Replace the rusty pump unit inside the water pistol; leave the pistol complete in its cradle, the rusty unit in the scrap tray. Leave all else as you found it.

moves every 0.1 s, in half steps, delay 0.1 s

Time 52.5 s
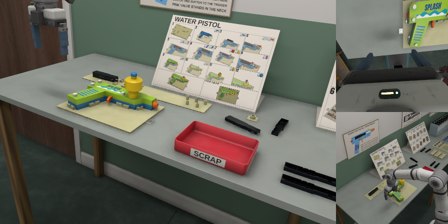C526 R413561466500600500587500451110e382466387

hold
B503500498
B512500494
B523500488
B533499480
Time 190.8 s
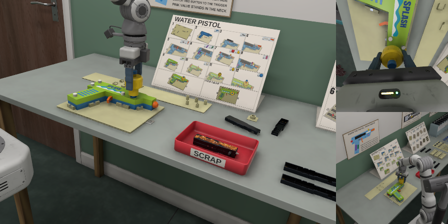C526 R480582456500600500548500588056e419470410

R498502499500608500500
R500502500500608500500
R500502500500610500500
R500502500500610500500
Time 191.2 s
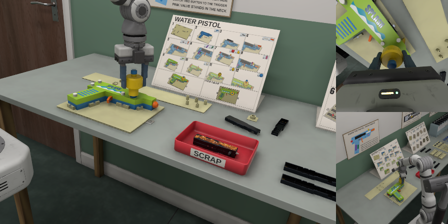C526 R480582456500600500596500526056e419470410

R500502500500608500500
R500502500500608500500
R500502500500608500500
R500502500500608500500
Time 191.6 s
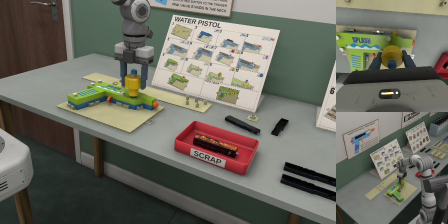C526 R480582456500600500586500449056e419470410

R500502500500608500500
R500502500500610500500
R500502500500610500500
R500502500500608500500
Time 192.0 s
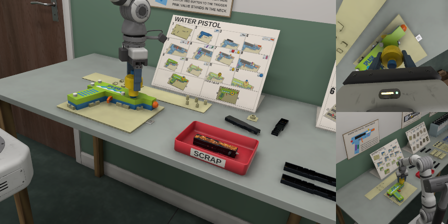C526 R480582456500600500522500403056e419470410

R500502500500608500500
R500502500500608500500
R500502500500608500500
R500502500500608500500
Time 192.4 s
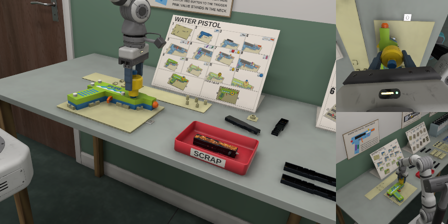C526 R480582456500600500446500416056e420470410

R500502500500610500500
R500502500500610500500
R498502499500608500500
R498502499500608500500
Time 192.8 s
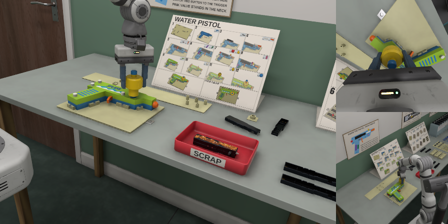C526 R480582456500600500400500491056e420470410

R498502499500608500500
R498502499500608500500
R498502499500602500500
R498502499500564500500
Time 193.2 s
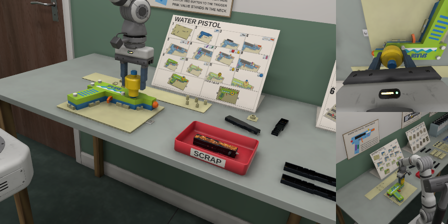C526 R480582456500600500417500556056e420470410

R498500499500524500500
hold
hold
R498502499500500500510
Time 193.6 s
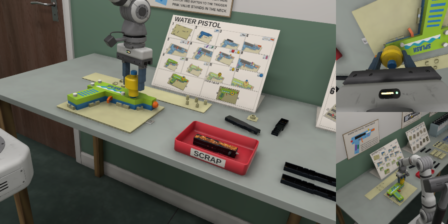C526 R480582456500600500423500564056e420470410

R498502499500500500508
hold
hold
R500498500500492500500
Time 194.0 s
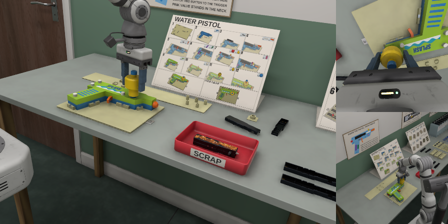C526 R479583456500600500423500564064e420470410

R500498500500454500500
R500498500500412500500
R500500500500394500500
R500500500500390500500
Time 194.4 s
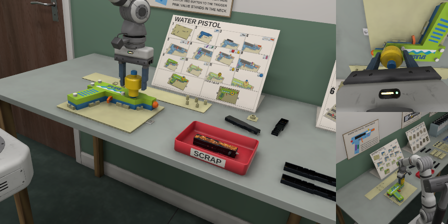C526 R479583456500600500401500516064e420470410

R500500500500388500500
R500500500500388500500
R500500500500390500500
R500500500500390500500
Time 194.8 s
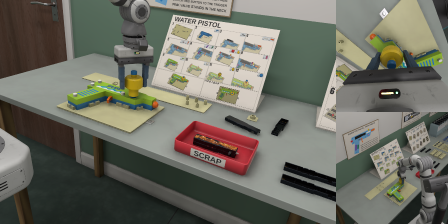C526 R479583456500600500422500437064e419470410

R500498500500388500500
R500498500500388500500
R501500498500390500500
R501500498500390500500
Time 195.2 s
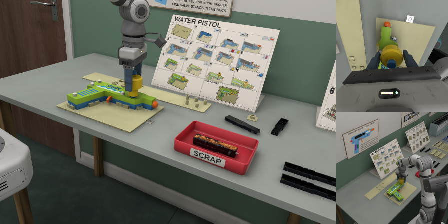C526 R479583456500600500494500400064e419470410

R500500500500388500500
R500500500500388500500
R500500500500388500500
R500500500500390500500
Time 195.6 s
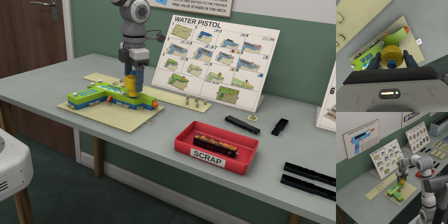C526 R480583456500600501570501429064e419470410

R500500500498390499500
R500498500498388499500
R500498500500388500500
R500500500500390500500
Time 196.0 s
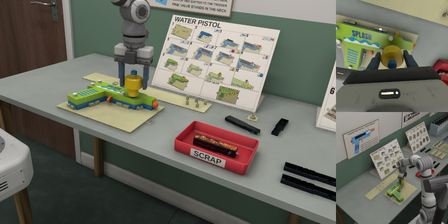C526 R480582456500600500600500504064e419470410

R500500500500390500500
R500500500500388500500
R500500500500388500500
R500500500500390500500
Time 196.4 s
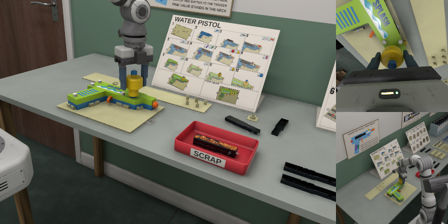C526 R480583456500600500565500576064e420470410

R500498500500390500500
R500498500500388500500
R500500500500388500500
R500500500500396500500
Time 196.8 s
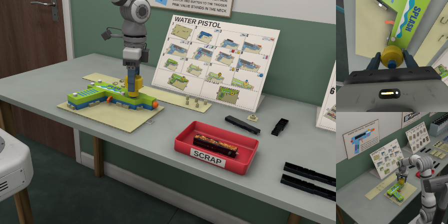C526 R480583456500600500487500599064e420470410

R500500500500436500500
R500498500500478500500
hold
R500500500500500500480
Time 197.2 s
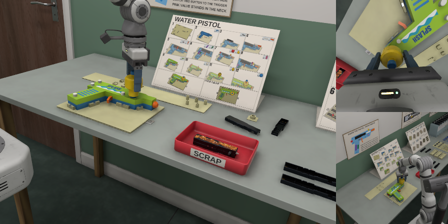C526 R480582456500600500459500591064e420470410

hold
hold
hold
hold
hold
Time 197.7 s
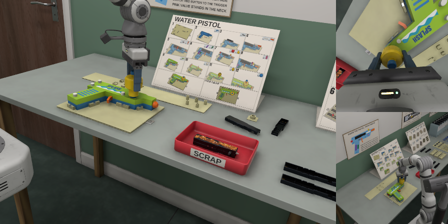C526 R480583456500600500459500591056e420470410

R500500500500508500500
R500500500500546500500
R500500500500588500500
R500500500500608500500
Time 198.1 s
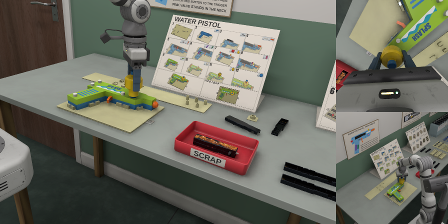C526 R480583456500600500492500600056e420470410

R500500500500610500500
R500500500500610500500
R500500500500612500500
R500500500500612500500
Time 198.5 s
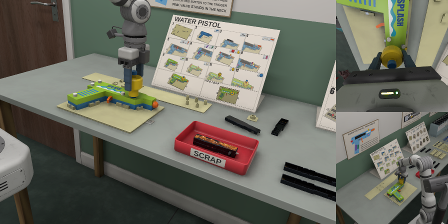C526 R480583456500600500560500580056e420470410

R500500500500612500500
R500500500500610500500
R500500500500610500500
R500500500500612500500
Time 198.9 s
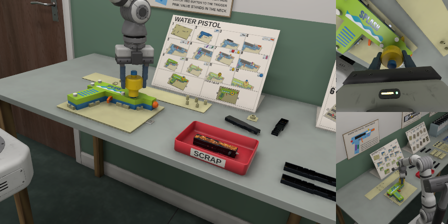C526 R480583456500600500600500510056e420470410

R500500500500612500500
R500500500500612500500
R500500500500610500500
R500500500500610500500
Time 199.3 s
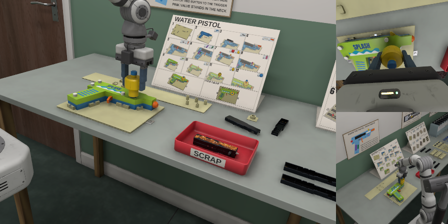C526 R480583456500600500574500433056e420470410

R498500499500612500500
R498500499500612500500
R498500499499612502500
R498500499499612502500
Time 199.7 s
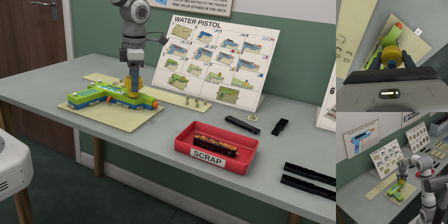C526 R480583456500600500500500400056e420470410

R498500499500610500500
R498500499500610500500
R500502500499612502500
R498502499500612500500
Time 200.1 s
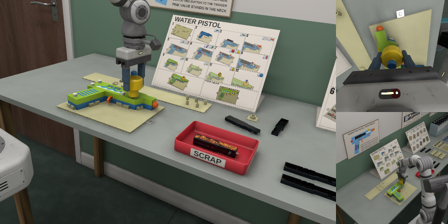C526 R480583456500600500426500433056e420470410

R498502499500612500500
R500502500500610500500
R500502500500610500500
R500502500502612501500
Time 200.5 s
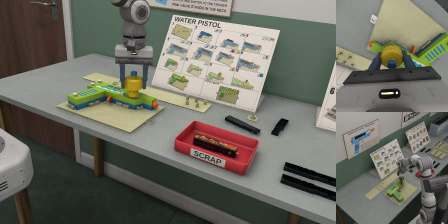C526 R480583456500600500400500509056e420470411

R500502500500604500500
R500502500500566500500
hold
hold
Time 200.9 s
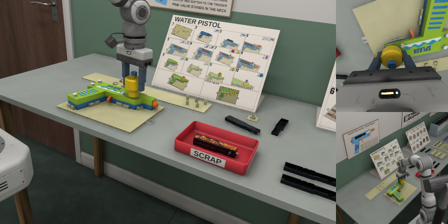C526 R480583456500600500423500564056e420470411

hold
R500500500500500500510
R500500500500500500508
hold
hold
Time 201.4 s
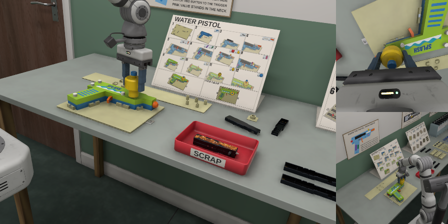C526 R480583456500600500424500564064e420470411

R500500500
hold
R500500500500474500500
R500500500500430500500
R500500500500400500500
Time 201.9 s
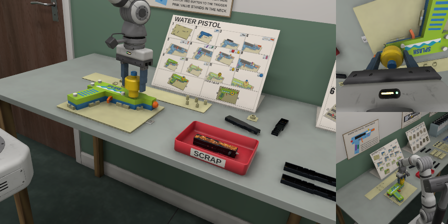C526 R480583456500600500410500544064e420470411

R500500500500390500500
R500498500500390500500
R498498499500390500500
R498500499500388500500
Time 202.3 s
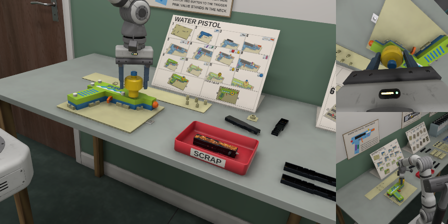C526 R480583456500600500406500465064e420470410

R500500500499388502500
R500500500499390502500
R500500500500390500500
R500500500500388500500
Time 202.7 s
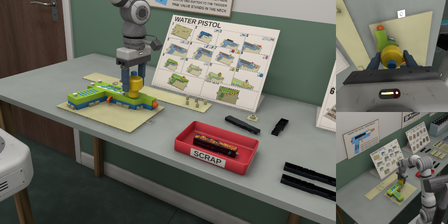C526 R479583456500600500473500404064e420470410

R500500500500388500500
R500500500500388500500
R500498500500390500500
R500498500500390500500
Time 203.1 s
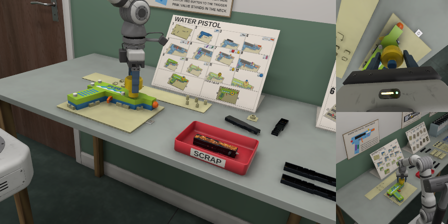C526 R479583456500600500544500410064e420470410

R500500500500388500500
R501500498500388500500
R500500500500390500500
R500500500500390500500
